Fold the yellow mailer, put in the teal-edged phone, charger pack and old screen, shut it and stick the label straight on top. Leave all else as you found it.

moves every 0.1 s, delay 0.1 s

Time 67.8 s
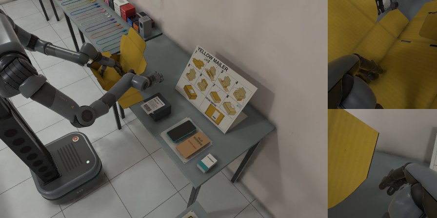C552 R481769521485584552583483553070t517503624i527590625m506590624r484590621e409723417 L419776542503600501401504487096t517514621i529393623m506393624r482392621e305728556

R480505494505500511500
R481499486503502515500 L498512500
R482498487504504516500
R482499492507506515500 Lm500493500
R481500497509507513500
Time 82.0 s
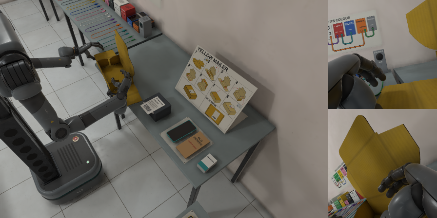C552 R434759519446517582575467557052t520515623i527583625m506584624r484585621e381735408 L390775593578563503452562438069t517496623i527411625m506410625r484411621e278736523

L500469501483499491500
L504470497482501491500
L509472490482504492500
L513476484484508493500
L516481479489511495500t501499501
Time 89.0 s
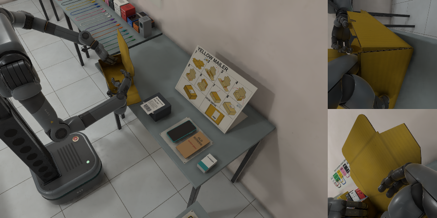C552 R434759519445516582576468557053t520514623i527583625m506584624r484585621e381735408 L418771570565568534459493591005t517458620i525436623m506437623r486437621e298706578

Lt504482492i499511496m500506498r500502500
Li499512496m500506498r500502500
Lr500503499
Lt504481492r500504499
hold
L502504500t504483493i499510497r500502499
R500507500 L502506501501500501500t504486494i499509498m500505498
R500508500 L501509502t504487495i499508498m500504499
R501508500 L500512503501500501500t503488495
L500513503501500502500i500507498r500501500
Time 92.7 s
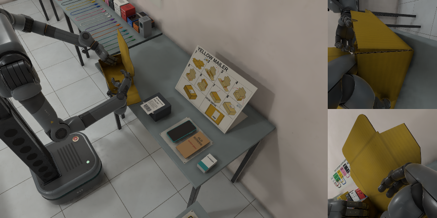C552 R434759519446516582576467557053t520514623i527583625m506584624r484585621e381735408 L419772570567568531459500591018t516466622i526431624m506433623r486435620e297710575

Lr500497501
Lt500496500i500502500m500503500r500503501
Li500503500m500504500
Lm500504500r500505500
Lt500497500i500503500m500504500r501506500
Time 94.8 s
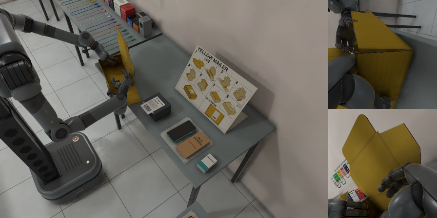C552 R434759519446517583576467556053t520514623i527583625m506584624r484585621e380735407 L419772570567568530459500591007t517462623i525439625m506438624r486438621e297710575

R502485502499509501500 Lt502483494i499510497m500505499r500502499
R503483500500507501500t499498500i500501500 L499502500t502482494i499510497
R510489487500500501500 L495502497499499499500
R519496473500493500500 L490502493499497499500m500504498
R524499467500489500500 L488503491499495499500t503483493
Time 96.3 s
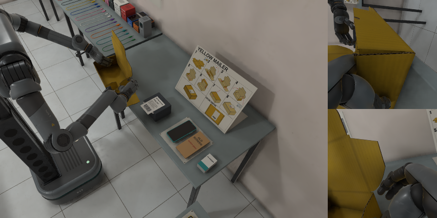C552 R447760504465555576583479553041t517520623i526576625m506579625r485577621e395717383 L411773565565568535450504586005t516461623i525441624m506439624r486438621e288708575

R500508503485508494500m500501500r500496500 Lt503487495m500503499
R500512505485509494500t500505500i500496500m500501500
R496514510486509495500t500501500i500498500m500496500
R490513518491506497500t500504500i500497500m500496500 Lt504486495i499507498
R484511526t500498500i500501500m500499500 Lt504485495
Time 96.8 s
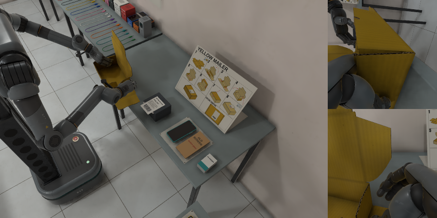C552 R446765506481575564588484545034t517523623i526572625m506576624r485572621e376732395 L411773565565568535450504586005t516461623i525441624m506439624r486438620e289708575

R483507529i500501500m500499500
R483503528499500500500i500501500
R483501527 Lt504486496
R483500526m500499500e491505519 Lt504487496
R489500517e497502510 Li500506498r500501500
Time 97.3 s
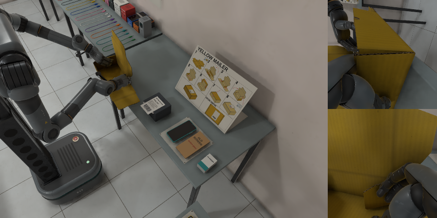C552 R435768521483577561588484544034t517521623i526572625m506572624r485572621e367738411 L411773565565568535450504586005t516461623i525441624m506439624r486438620e289708575

Re500500503 Lt504488496
R500501502 Lt504489496i500505498m500502499
R501501500
R510500487 Lt503489497
R521499470 Lt504488496
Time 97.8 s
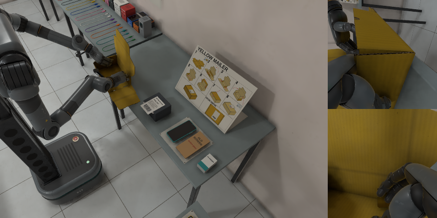C552 R433768524483577561588484544034t517521623i526572625m506572624r485572621e366738412 L411773565565568535450503586005t516462623i525441624m506439624r486438621e289708575

R527499461 Lt504487495i500506498m500503499r500502499
R526499460500500500500t500498500i500502500m500503500r500502500 Lt504487496
R516497462501504494500t500496500i500504500m500504500r500504500
R503495463503508488500t500498500i500502500m500502500r500502500 Lr500501500
R495495465503510485500t500494500i500505500m500505500r500505500
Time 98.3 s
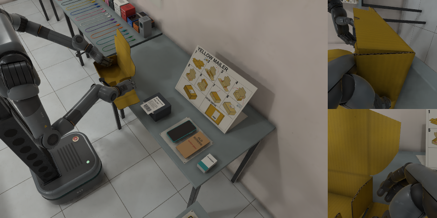C552 R445767503490577563589478540039t517519623i526575625m506575624r485575621e366733395 L411773565565568535450503586005t516461623i525441624m506439624r486438620e288708575

R495495465503510484500t500498500i500502500m500502500r500502500
R496496464503510483500t500493500i501506500m500507500r499507500 Lt504488496
R495500465503510483500t500499500i500501500m500501500r500502500
R493510469503510483500t500494500i501506500m500506500r499506500 Lt504489496
R492522475502509483500t500499500i500501500m500501500r500501500
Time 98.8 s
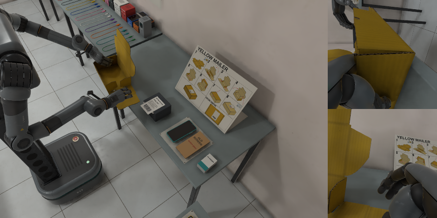C552 R443765483526571566583449522050t517514623i527580625m506580624r484580621e337730397 L411773565565568535450503586005t516461623i525441624m506439624r486438621e289708575

R500530488501506488500t500493500i501506500m500506500r499506500 Li500505498m500502499
R510533502501503494500t500493500i501507500m500507500r499507500
R511524505500502497500t500492500 Lt504487496i500506499m500503499r500502499
R505518503t495486501m500503500r500503500 Lt504486495i500506498
Rt492482501 Lt504485495
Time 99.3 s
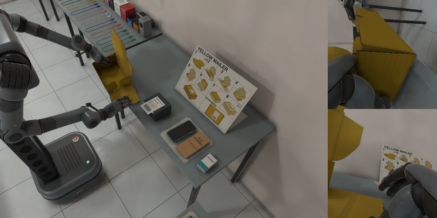C552 R445775478542563565575435514054t523518623i527588625m506589624r484589621e335731405 L410772565566567535450503586005t516462623i525441624m506439624r486438620e288709574

Rt491479500 Lt504486495r500501500
Rt489477499
Rt488475498
Rt487473497
Rt487471497
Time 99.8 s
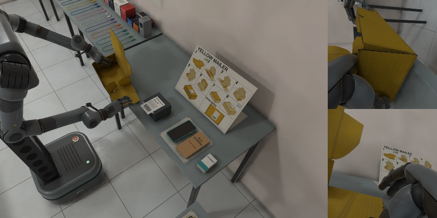C552 R445774478542563565575436514057t522516623i527589625m506589624r484589621e335731405 L410772565566566535450504586005t516461623i525441624m506439624r486438621e288709574

R502508505t487470496
R501497508t487469495 Lt505487496r500502499
R497490508t488470493 L503507502499501501500t502494498i500503499m500502499r500501500
R492487505t492474493 L503505503500503500500t499500500i500499500m500500499r500499500
R486491499t496481494 L504503503501504499500t499501500m500499500
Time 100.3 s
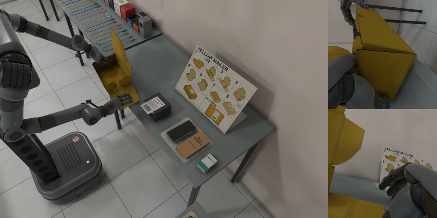C552 R445770480542564564576436515074t511499623i527589625m506589624r484589621e333731406 L411773565565568534450504587005t516462623i525441624m506439624r486438621e288709575

R480498494t501493497 L504502504501504499500t499500500
R483508493t507513504 L504501503500505499500r500499500
R491515496t508519505 L503500503500505499500t500501500i500499500m500498500r500498500
R497514499t507517505 L503499502t500504499i500496500m500496500r500496500
R500507500t504510502 L502500500500502499500t500505499i500495500m500498500r500498500
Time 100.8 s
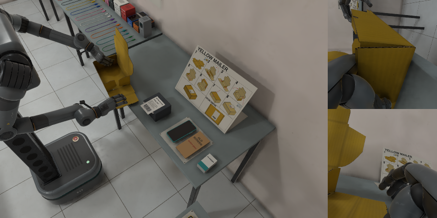C552 R437772478542564564575436515076t514496622i527589625m506589624r484589621e326727405 L413772566567568529457504590011t516465624i525439624m506437624r486436621e290710574

Rt502506501 Li500498500r500501500
R500500500 Lt500501500i500502500m500501500r500501500
Lt500499500r500501500
Lt501502500i500501500
L500500500i500499500
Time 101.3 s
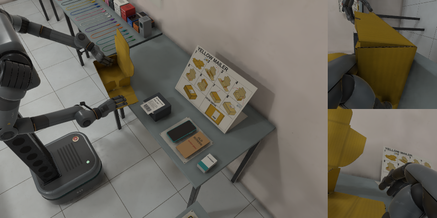C552 R437773478542564564575436515069t517504624i527589625m506589624r484589621e327727405 L413772566568568528458504591015t516468623i525437624m506436624r486435621e290710574

R499500500 L499500500m500499500
hold
R499500500 Lt500501501m500499501r500499500
Li500499501
hold
Lt501497500i500502500m500503500r500503500
R501500501500501500500 L499501501500501499500t501496499m500502499r500504500
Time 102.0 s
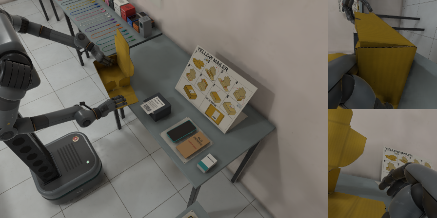C552 R437773478542564564575436515068t517504624i527589625m506589624r484589621e326727405 L413772566568568528458504591020t516471624i525435625m506435625r486435621e290710574

R501500502 L498502503500502499500t501491498i500505499m500503499r501507500
R501501502501502500500 L498503503500502500500t500496500i500505500m500505500r500503500
R502501502 L498503503500502500500t500502500r500504500
R507501503 L498503501500500500500i500503500m500504500
R511500503499499500500 L499503500500497500500t501495499m500499500r500504500
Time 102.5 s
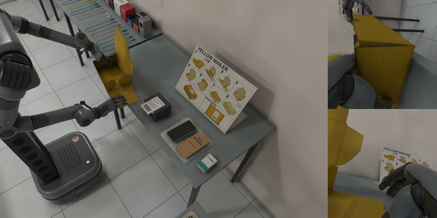C552 R437773478544564564576436512068t517504624i527589625m506589624r484589621e326728407 L412772567569568527460504592010t517468623i525441625m506441625r486441621e290711573

R513500502 L499502499501496499500t501487497i500505498m500501499r500501500
R513500501500499500500 L498502498501496499500t502480494i499508497m500503498r500503500
R512500502 L498502497500496499500
R512500503500499500500 L499502497500496499500i499508497m500503499r500504499
R512500503500499500500 L499502496500496499500t502485495r500505498
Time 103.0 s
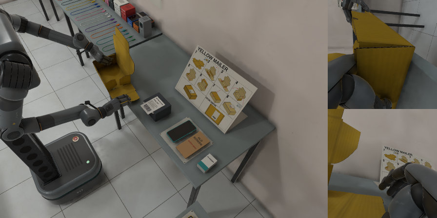C552 R444773480543564564576436514068t517504624i527589625m506589624r484589621e332731407 L411773567566568532454504589005t517464623i524443624m506443623r487443621e289709574

R510501501500499500500 L499502496501496499500
R502502497 L499503497t502486495i499507497m500502499
R494505495t500501499 L499504498r500504498
R492511497 L499505498
R494514499
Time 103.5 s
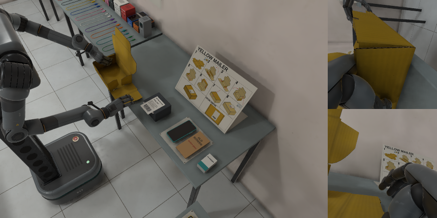C552 R446775479542564565575436515068t517505623i527589625m506589624r484589621e335732406 L411773567564568536449503586005t517465623i524444624m506443623r487444621e288708575

R498510500
Rt500499501
hold
hold
R506495509502502502500
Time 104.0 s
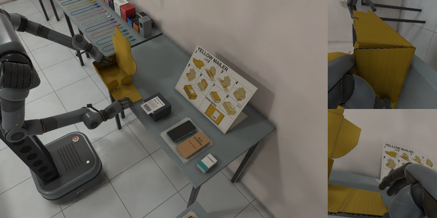C552 R445778479542564565575436515068t517504624i527589625m506589624r484589621e335732406 L411773567564568536449503586005t516465623i524444624m506443623r487444621e288708575

R512488515504503503500 Lt503485495
R510478510508502506500
R504470503513501509500
R500468502516500510500t500501500
R498469505517498511500 L500505497
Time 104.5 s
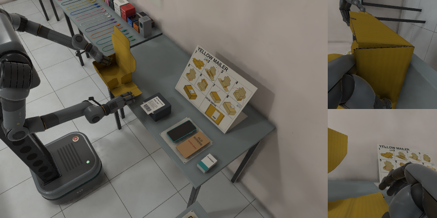C552 R448767483537557573582443503069t517504624i527589625m506589624r484589621e336732408 L411773567564568536449503586005t517465623i524444624m506443623r487445620e288708575

R495471513516495511500
R492474520515492510500t501501499 Lt503484495r500501500
R488482527510487507500
R485493534504482504500t503502500i500498500m500497500r500495500
R485503534498481499500t503506501i500496500m500494500
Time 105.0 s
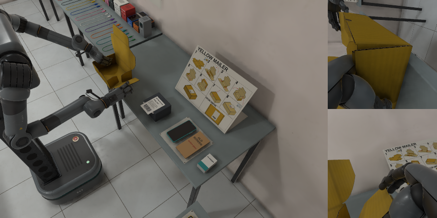C552 R442753493516542589590457504070t515504623i527589625m506593624r484589621e342732397 L411773567565567536449503586005t517465623i524444624m506444623r487446620e288709574

R487506529494482494500t503500501i500500501m500498500r500501500
R490506521491486490500t503497500i500501500
R493506514490489486500i500502500
R495503509490491484500t502497500
R497501505490493483500t500499500m500498501
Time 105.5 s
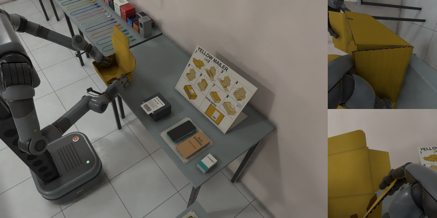C552 R437756504501554584576445534069t517505623i528590625m506590624r484589621e363730388 L411773566564567537448503585005t516465623i524444624m506444623r487446621e288709575

R498500502490494481500i500498500
R498500501490494481500t499501500
R498500501490494481500i500496500
R498500501490494480500
R498500501490494480500i499495501m500503500 Lt504485495i500506498m500501500
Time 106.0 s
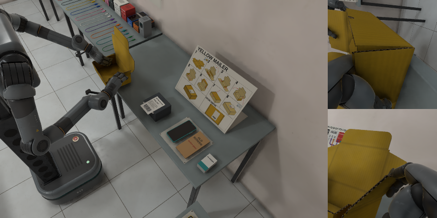C552 R436756504516567572551432552068t517504623i528592624m506585625r484589621e366729386 L411773566564567537449503586005t516465623i524444624m506443623r487445621e288708575

R498501502491493481500i499494501m500506499
R498502505494488486500i499492502
R498502508497483491500m500509500
R500502510499479496500i499488502m500512501
R499503512500477498500i499485502m500515501
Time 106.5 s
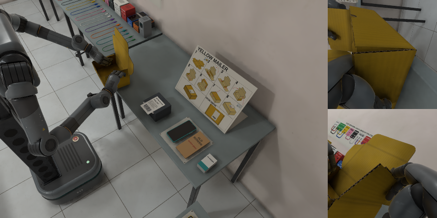C552 R436756507521571567522430568065t517505623i528597624m506576624r484589621e377725383 L411773566565567536449503586005t516465623i524444623m506443624r487443621e288709575

R499504513501476498500i498483502m500519501 Lt505485495i500504499r500504498
R498506514501476497500i498482502m500523501 Li500503499
R498510515500476495500i498479502m500529502e552475521
R497513516499476492500i498476502m500531502e545480527 Lr500503499
R498515515498478491500i497473503m500535502e537485530
